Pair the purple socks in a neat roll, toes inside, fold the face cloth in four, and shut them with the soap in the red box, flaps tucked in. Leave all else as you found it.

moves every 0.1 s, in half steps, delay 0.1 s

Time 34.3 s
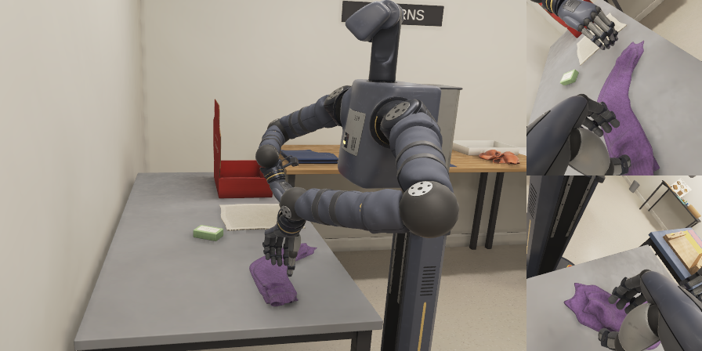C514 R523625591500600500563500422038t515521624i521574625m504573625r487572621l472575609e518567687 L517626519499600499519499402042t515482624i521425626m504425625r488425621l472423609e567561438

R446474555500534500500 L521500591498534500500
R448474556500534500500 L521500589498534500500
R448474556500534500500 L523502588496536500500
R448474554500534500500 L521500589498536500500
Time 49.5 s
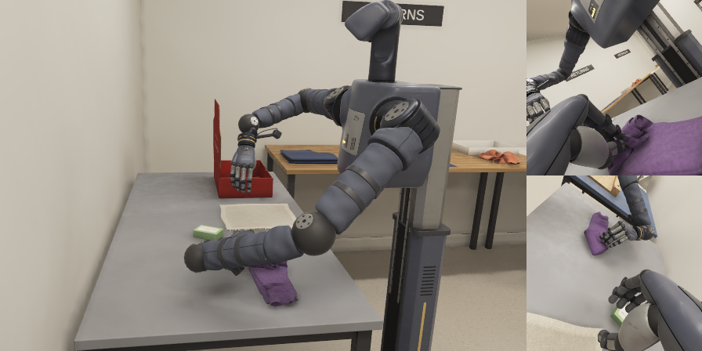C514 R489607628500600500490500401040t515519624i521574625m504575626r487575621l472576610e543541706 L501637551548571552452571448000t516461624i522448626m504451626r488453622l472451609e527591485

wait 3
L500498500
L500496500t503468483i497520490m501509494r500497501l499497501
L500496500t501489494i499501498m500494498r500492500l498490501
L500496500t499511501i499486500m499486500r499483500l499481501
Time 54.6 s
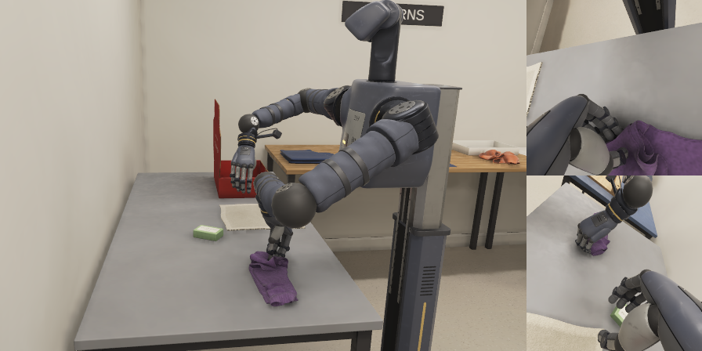C514 R489607628500600500490500401040t515519624i521574625m504575626r487575621l472576610e543541706 L511641563476594474437465431018t516471624i521439625m504437626r487438622l472435609e516575484

L493504493t499496500i500506500m500505500r500506500l500506500
L493506493t500495500i500506500m500506500r501506500l500506500
L493506493t500495500i500507499m500506500r501506500l500506500
L493506493t500499500i500508499m500506500r500506499l500506500
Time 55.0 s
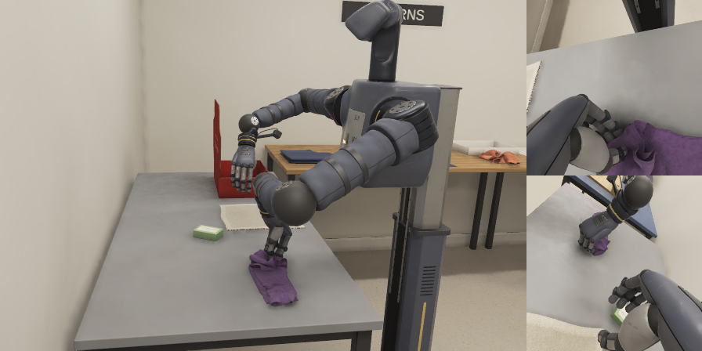C514 R489607628500600500490500401040t515519624i521574625m504575626r487575621l472576610e543541706 L510641562476594474437465431009t515468625i521444626m504444626r487446622l472444610e516574483

L495508492i500508498m500507499r500505499l500505500
L495508492500500500500t500495499i500504499m500503499
L496506494t502476493i499510496m501506497
L498504496t504461484i498518492m501509495
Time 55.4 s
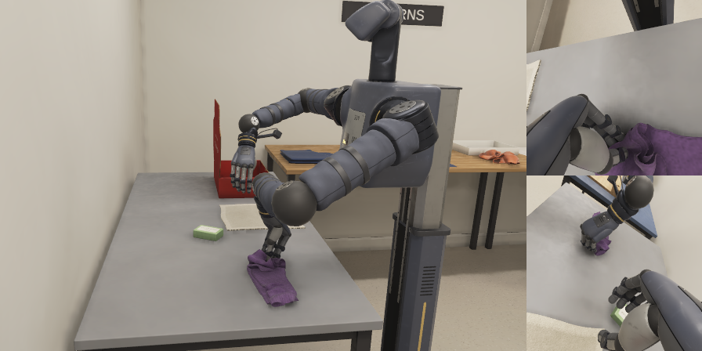C514 R489607628500600500490500401040t515519624i521574625m504575626r487575621l472576610e543541706 L509641561476593474437464431006t515471625i521450626m503449626r487452621l472450610e516574483

L500502496t506454476i497523488m501512493
L500500496502500496500i497525487
L500494496513496489500t506457476m503513493
L500486496523494482500
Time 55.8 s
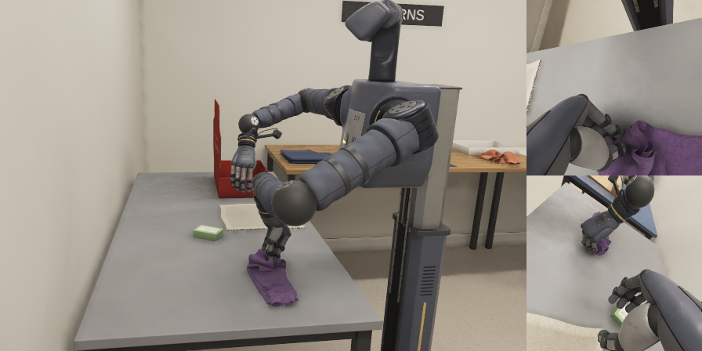C514 R489607628500600500490500401040t515519624i521574625m504575626r487575621l472576610e543541706 L509640561476594474437465431001t515464624i521448626m501450626r488453621l472451610e516574483

L500480494526492478500t505458477i497527486
L499476492528492478500
L500474494528492478500t505458477m504513493
L500474496528492478500
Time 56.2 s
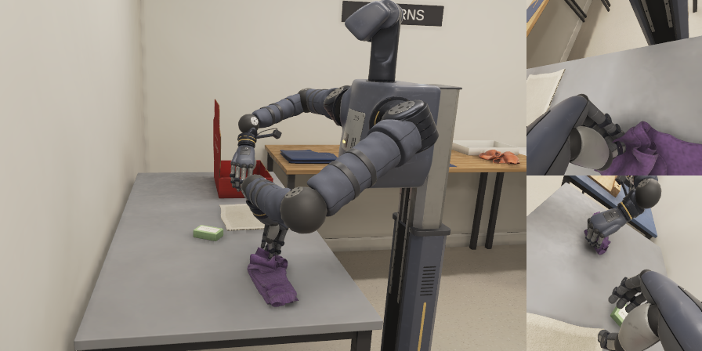C514 R489607628500600500490500401040t515519624i521574625m504575626r487575621l472576610e543541706 L510637560492599491437488423000t516463624i521446627m501450626r488453621l472451610e521575475

L500476494526492478500
L497478490526490480500
L497480486525488482500i496530485
L495484484523484486500
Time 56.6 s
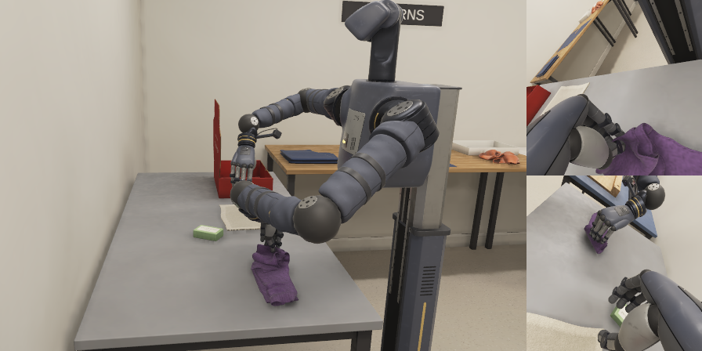C514 R489607628500600500490500401040t515519624i521574625m504575626r487575621l472576610e543541706 L510631560508599512443515419000t516461624i521445627m501449626r488453621l472451610e528578469

L495486482521478490500
L494488478519472492500m504514492
L494490474519470492500
L492492473517470493500
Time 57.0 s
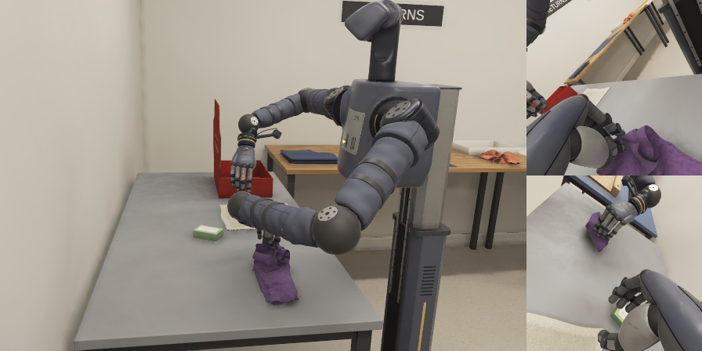C514 R489607628500600500490500401040t515519624i521574625m504575626r487575621l472576610e543541706 L509628557513594530458533415000t516461624i523445627m502449627r488453621l472451610e537580461

L492492475517472493500
L494494474518472495500e550500470
L496498472520470494500e554500470
L500502472520470494500
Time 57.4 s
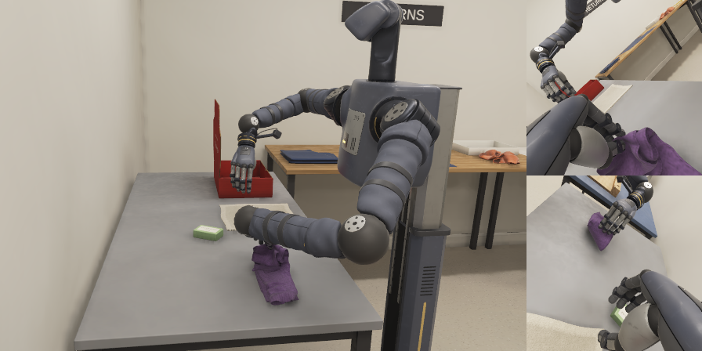C514 R489607628500600500490500401040t515519624i521574625m504575626r487575621l472576610e543541706 L507626551509589545480546414000t516461624i523445627m503449627r488453621l472451610e548581454

L504508472520472498500
L506510469520472500500
L510514469520472500500
L512518469520472500500
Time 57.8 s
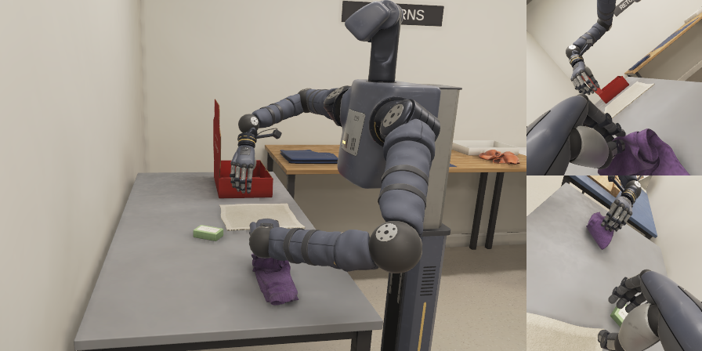C514 R489607628500600500490500401040t515519624i521574625m504575626r487575621l472576610e543541706 L507626545499580559500559420000t516460624i523445627m503448627r488453621l472451610e562583449

L512522471518474503500
L510526471514478503500
L510532471508488501500
L508534473504496500500e525516512
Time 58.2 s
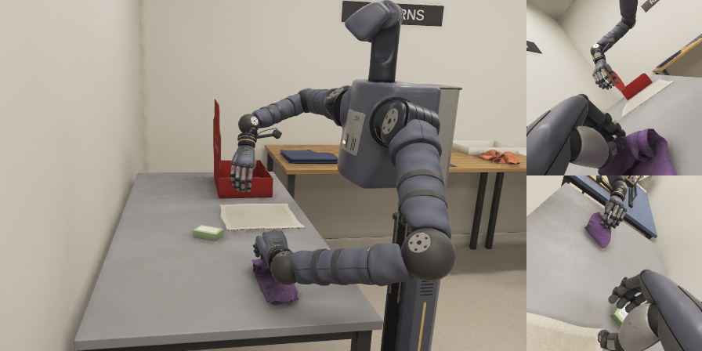C514 R489607628500600500490500401040t515519624i521574625m504575626r487575621l472576610e543541706 L509631539486572568514570430000t515460624i523446627m503448627r488453621l472451610e577586448

L503522486e515514511
Le504506504
L500500500
hold
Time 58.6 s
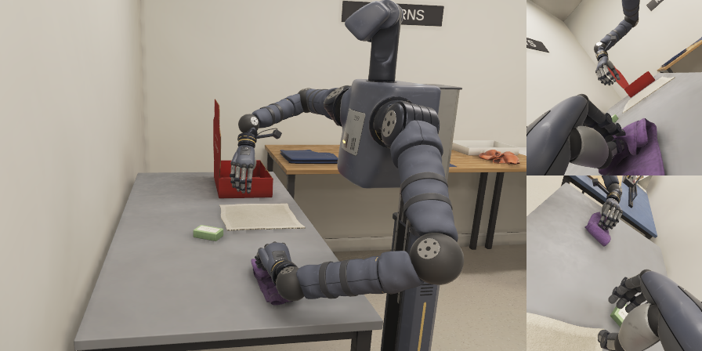C514 R489607628500600500490500401040t515519624i521574625m504575626r487575621l472576610e543541706 L510635535485570569515571431000t515460624i523446627m503448627r488453621l472451610e580588450

hold
hold
hold
L500498500t505465481i495527487m502513492r500498501l500499500
L500496500t502484492i497511495m501500496r499491501l498492501
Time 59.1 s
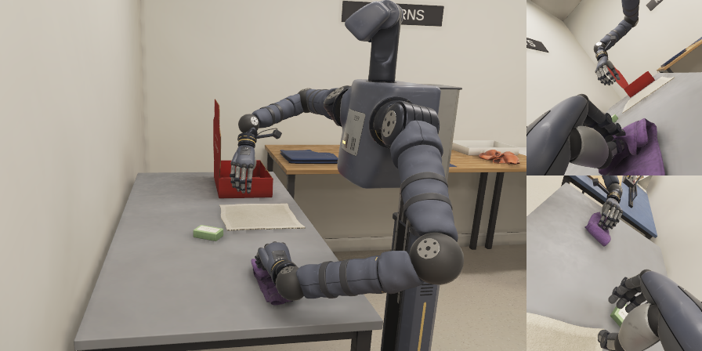C514 R489607628500600500490500401040t515519624i521574625m504575626r487575621l472576610e543541706 L510635535485570569515571431000t515460624i523446627m503448627r488453621l472451610e580588450

L500496500t500509500i499491499m499487500r499481501l498481501
L500496500t499520501i499482499m498478500r500479500l500475500
L500494500t500523502i499481499m499482499l502482499
L500492496t500515501i499487499m500490498r501490499
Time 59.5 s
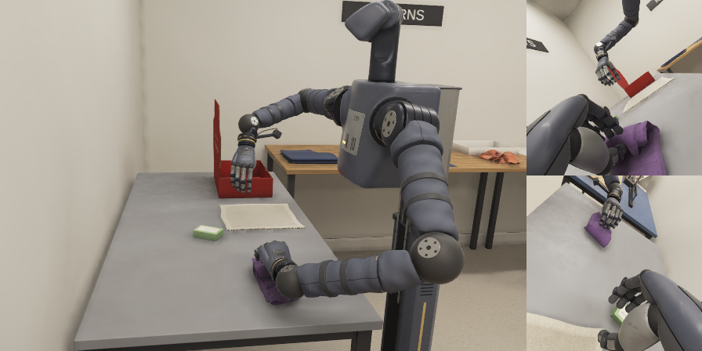C514 R489607628500600500490500401040t515519624i521574625m504575626r487575621l472576610e543541706 L510634535485570569515571431024t515471624i522434626m504431627r487433622l471429611e580588450

L505478467t500505500i500496499m500499498l501498499
L514460445498500498500t500499500m500501500
L513454459490500497500t500499500i500501500e522456472
L505456490482500495500
